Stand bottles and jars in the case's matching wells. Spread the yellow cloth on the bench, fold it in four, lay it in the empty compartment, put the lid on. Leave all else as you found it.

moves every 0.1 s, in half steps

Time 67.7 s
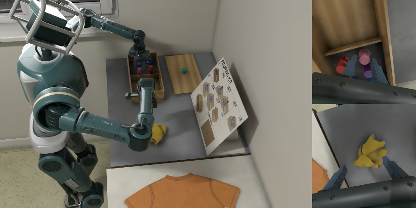C546 R491819530500600500489500599092e484761455 L478839647500600500407500537036e406765660

R506496396 L514456441500516500500
R507496392500500502489 L519476417500524502500
R507496390 L523490402500530502500e546506483
R505496392498500500489 L522498396500530500497
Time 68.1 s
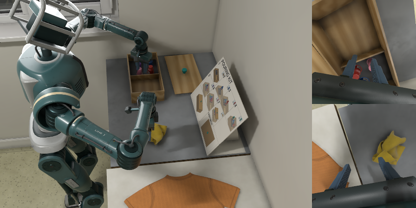C546 R492818507500600501489499599072e476758434 L482832631500600500414500552036e413765658

R505496392 L523500394500530500500
R505494392500500500490 L523500394498532500500
R507496392 L523500394498532500500
R506496396500500500497 L523500394500532500500e565512457
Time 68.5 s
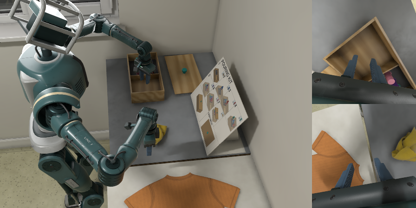C546 R493817485500600501489499599053e461756417 L487832609500600500429500570033e425769651

R506496402498500500500 L523500394500532500500e568508450
R505496423 L523498394500532500497
R503498449 L523500394500532500497
R502498471 L523500394500532500500
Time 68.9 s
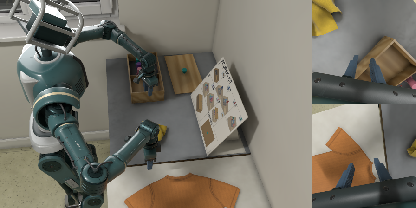C546 R494817469500600500488500599051e450753408 L491832589499600500445499583029e439771640

L523500394500530498500
R500500498 L522504398498528498500e552504428
L519516408498524500500
L516530425500518500500
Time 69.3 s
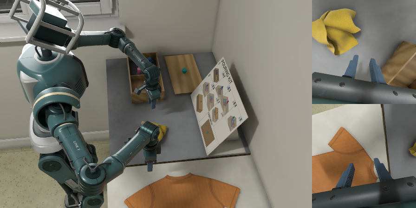C546 R494817467500600500489500599051e449753407 L496833565500600500465500594030e450773624

L512546442
L508546458
L506534473
L502522486
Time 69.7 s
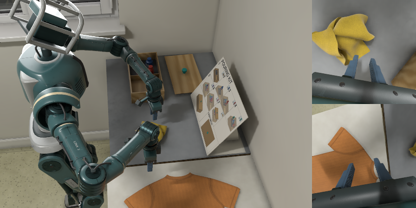C546 R494817467500600500489500599051e449753408 L498842555499600501469499595030e453777614

L501510496500502498500
hold
hold
L498510500498498500500
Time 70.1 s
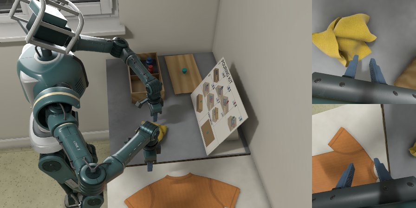C546 R494817467500600500489500599051e449753408 L498843555500600501470500595030e453778614

L498524500
L496542501500496502500
L496550499500496500500
L496548499500496500500
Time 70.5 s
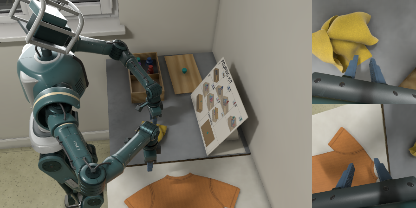C546 R494817467500600500489500599051e449753408 L498851554500600500467500594030e452782613

L498536500
L500524500e499504496
L500514500
L500508502
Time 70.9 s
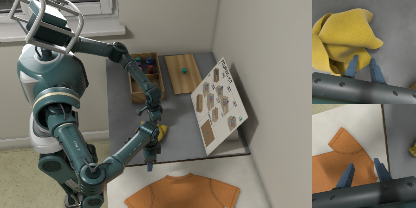C546 R494817467500600500489500599051e449753408 L498856554500600500466500594030e452783611

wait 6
L498508500
L498506500500500500493
L496506501
L496506501500500500490
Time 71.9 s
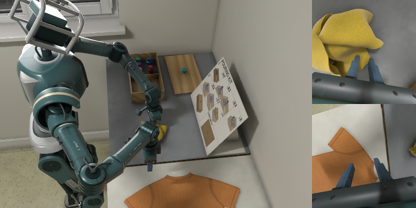C546 R494817467500600500489500599051e449753408 L497856554500600500467500594019e452783611

L496506501500500500492
L496506499500500502491
L494506499
L496506499500500500495
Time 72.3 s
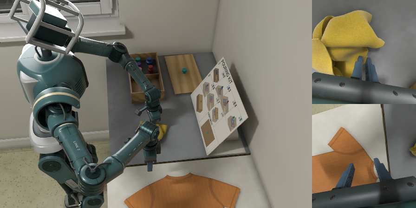C546 R494817467500600500489500599051e449753408 L497856554500600500467500594009e452783611

L494506501500500500495
hold
L496506501
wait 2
L498500498
L499492496
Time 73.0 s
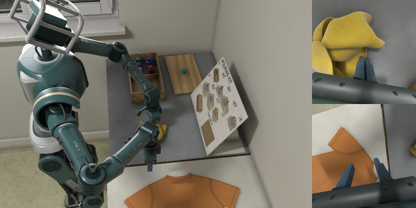C546 R494817467500600500489500599051e449753408 L497856554500600500467500594002e452784612

L503478494
L505464491500498500500
L509454489500496500500
L512446484498494500500
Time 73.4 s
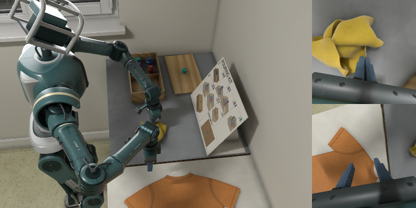C546 R494817467500600500489500599051e449753408 L497851552500600500466500594002e453781611

L513436480500492500500
L515426476500490500500
L518416473500488500500e524458481
L522410471500486500500e525452476
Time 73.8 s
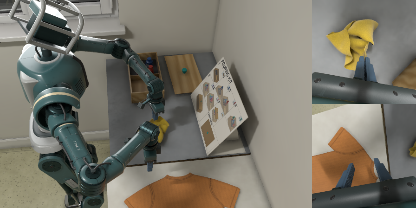C546 R494817467500600500489500599051e449753408 L500836548500600500460500592002e457775609

L524404468500482500500e524452470
L522404467500480502500e521454465
L524404466500478502500e519452461
L523406464500478500500e518450457
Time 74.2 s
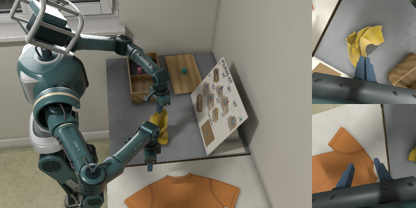C546 R494817467500600500489500599051e449753408 L505814541499600500447500585002e461764601

L523406464500478500500e516450453
L524408466500478500500e512446454
L522414469500478500500
L520422471500480498500
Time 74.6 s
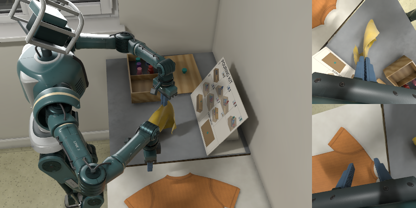C546 R494817467500600500489500599051e449753408 L510794533499600500434499575002e464753592

L517434475500484498500
L515442480500486500500
L512452482500488500500
L510462486500492500500
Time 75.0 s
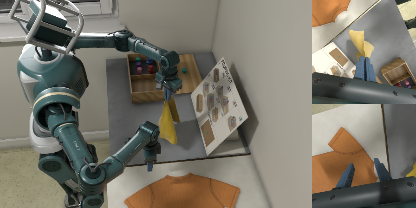C546 R494817467500600500489500599051e449753408 L513783529499600500427500568002e464745583

L507474491500494500500
L505482493500496500500e496478488
hold
L502496500
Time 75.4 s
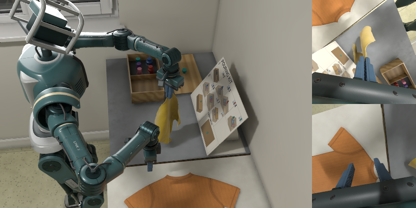C546 R494817467500600500489500599051e449753408 L514777527499600500424499565002e464741580

hold
hold
hold
hold
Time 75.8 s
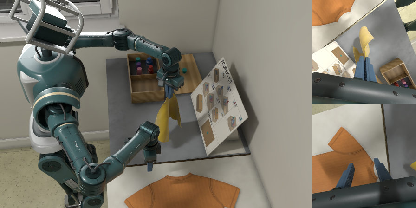C546 R494817467500600500489500599051e449753408 L514777527499600500424499565002e464741580

hold
hold
hold
hold
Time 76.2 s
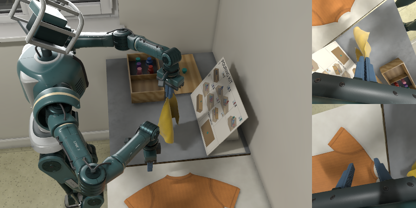C546 R494817467500600500489500599051e449753408 L514777527499600500424500565002e464741580

hold
hold
hold
L491510493
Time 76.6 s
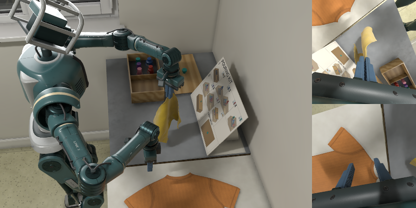C546 R494817467500600500489500599051e449753408 L514777527499600500424500565002e464741580

L478524487
L463544479
L452556474
L442562472
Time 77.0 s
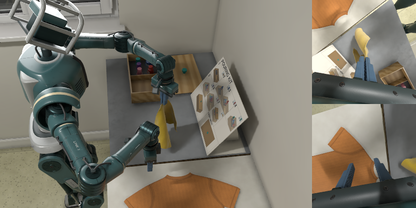C546 R494817467500600500489500599051e449753408 L507786523499600500424500565002e464747583

L438564472
L432562475e498542516
L428558480e498534516
L427556484
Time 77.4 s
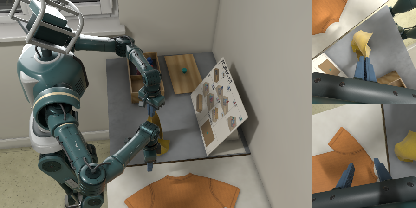C546 R494817467500600500489500599051e449753408 L493799518500600500424500565002e464756587

L432556493
L445558514
R498500502 L459558536
R492504515 L471558555
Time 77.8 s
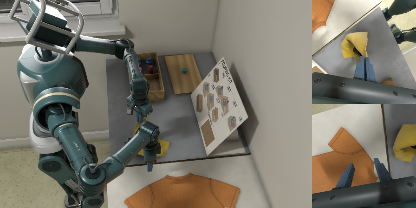C546 R494817467500600500489500599051e449753408 L481811521500600500424500565002e463764593

R482508533 L479560566
R466514559e531504520 L484560571
R453520581e545508530 L486558575
R448522592 L488558574
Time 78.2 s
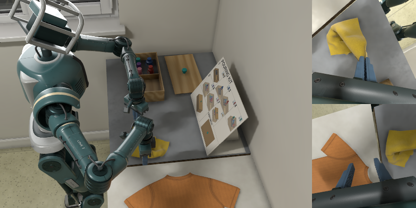C546 R488819478500600500489500599051e455754412 L478823535500600500424500565002e458771608

R445524595 L490558574
R445524597 L492556574500504502500
R445524597 L492556576500508500500e465512564
R447524594 L491554578500520500500e464504562
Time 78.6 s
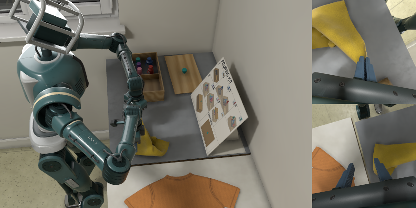C546 R477825499500600499489501599051e468761425 L476836551499600500426500567002e450776622

R448522588 L489552578500532500500
R458518573e543522575 L490548576500540500500
R471512551e528514555 L492546574502540498500
R486506526 L494534557502532498500
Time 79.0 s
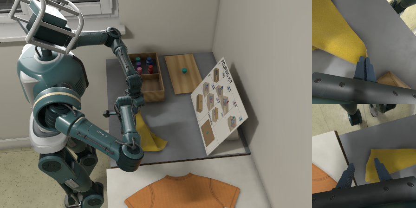C546 R468829514501600500489501599051e477766440 L474846567500600500446500584002e442776634

R493502509 L495524537500522500500
L497512519500512500500
hold
hold
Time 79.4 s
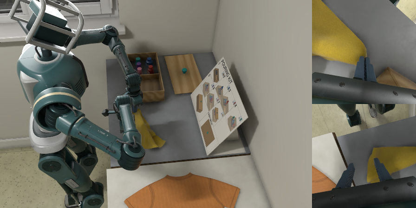C546 R467829515500600500489500599051e478767441 L473849572500600500455500589002e439776637

hold
hold
R501504506 L501500506
R502510512 L500500512
R503516520 L497502521
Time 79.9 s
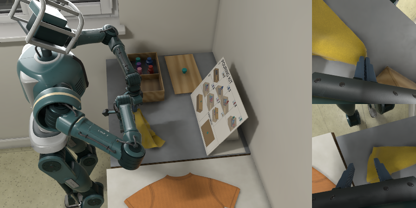C546 R467830516500600500489500599051e478768443 L473849574500600500455500589002e439776638

R504518526 L497502525
R502520528 L496504527
R502520526 L496504527
R501516522 L497502523
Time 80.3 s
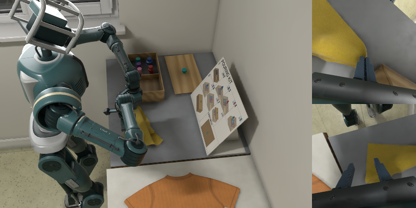C546 R468834522500600500489500599051e480771448 L473850579500600500455500589002e435775642

R502510516 L500502516
R501506508 L499500508
hold
L500500500
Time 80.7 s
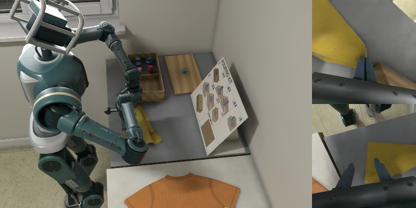C546 R468835524500600500489500599051e480772451 L472850581500600500455500589002e434775643

hold
hold
R493502519500516502483
R485506538500532502480
R481518551500542500500
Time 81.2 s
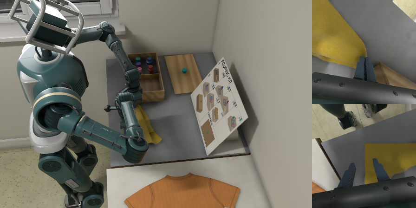C546 R466836528499600500500500600040e481774454 L472850581500600500455500589002e434775643

R483532549500542500500
R486556530500526500500
R493574511500510500500
R498574502
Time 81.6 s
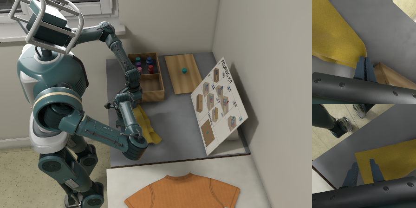C546 R464845535499600500520500598031e479782462 L472850581500600500455500589002e434775643

R500564500
R500544500
R500526498
R500510500
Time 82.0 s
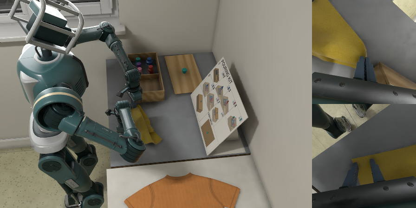C546 R464856535499600500520500598031e477786462 L472850581500600500455500589002e434775643

R500510498500500500497
R500510498500500500509
hold
hold
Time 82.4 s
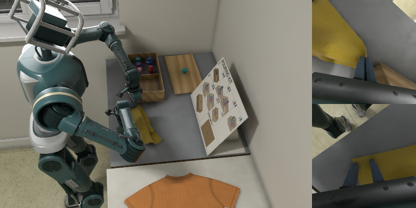C546 R464856535500600500520500598030e477786463 L472850581500600500455500589002e434775643

hold
R498508498
R498506498498500502493
hold
R496506499500500500490
hold
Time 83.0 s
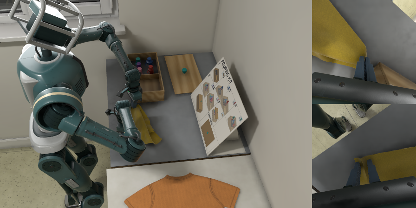C546 R463856535500600500520500598018e477786463 L472850581500600500455500589002e434775643

R495506497500500500491
L500500502
R496506499
R496506499498500502495
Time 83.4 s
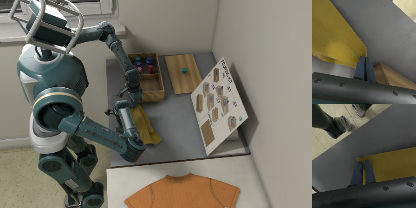C546 R463856535500600500520500598007e477786463 L472850581500600500455500589002e434775643

R494506497
hold
hold
hold
R503500494500498500500 L504494501
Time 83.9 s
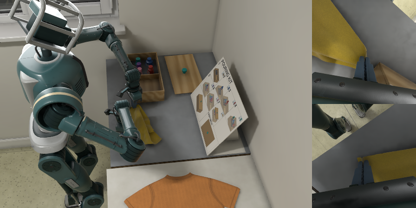C546 R463856535500600500520500598002e477786463 L472850581500600500455501589002e434775643

R509492493 L508488499502498500500
R519480489498496500500 L513480494502496500500
R527468488498494500500 L519472491500494500500
R537458487498494500500 L525464490500492500500
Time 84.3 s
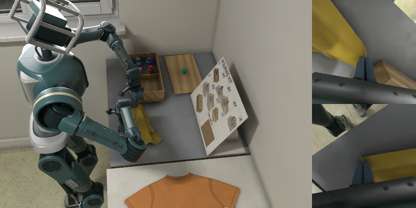C546 R465853534500600500518500598002e479783461 L474847580500600500453500588002e435774642

R544450486498492500500 L530456486502492500500e524478486
R554440482498490500500 L536448481502490500500e530474482
R562430481500488500500 L539440478500488500500e531474479
R564426483500488500500 L541436476500488500500
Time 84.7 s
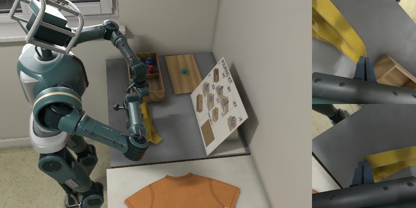C546 R477840531500600500510500599002e481774457 L482836576500600500446500584002e441769639

R566424483500488500500 L543434476500488500500
R568424484500490500500 L548434479500486500500
R570426484500490500500 L550436481500488500500
R571432488500490500500 L552438485500490500500
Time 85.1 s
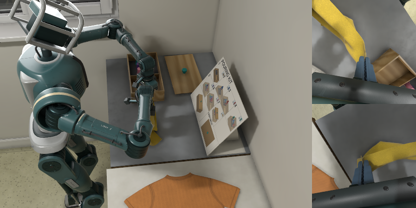C546 R491824527500600500502500600002e483764453 L491822572500600500438500579002e448763633

R574436492500492500500 L557440490500492500500
R574440498500494498500 L564444493500494500500
R577442501500496498500 L568448496500496500500
R575448504 L571450502500496500500e527468460
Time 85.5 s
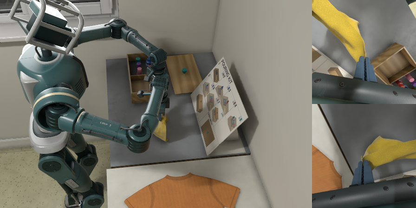C546 R507810526500600500498500600002e485757454 L504809570500600500435500576002e454758625

R574452506500498500500 L572454506e523464460
R568460507 L566460507
R560466508 L557466506
R549474505 L547472505502500498500
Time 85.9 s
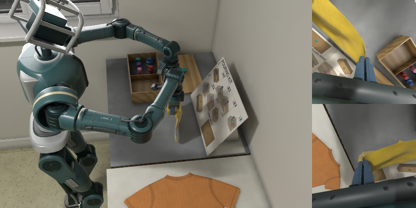C546 R521801527499600500497500600002e487752461 L518801571499600500434500575002e459751616

R539478503 L537478505
R527484502500500498500 L527484504
R518488501 L518490501
L510496501
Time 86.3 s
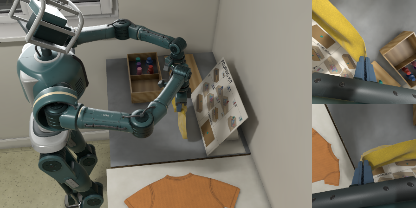C546 R527798528500600500497500600002e487749465 L524797572500600500434500575002e461749611

hold
hold
R500500500
L500500500
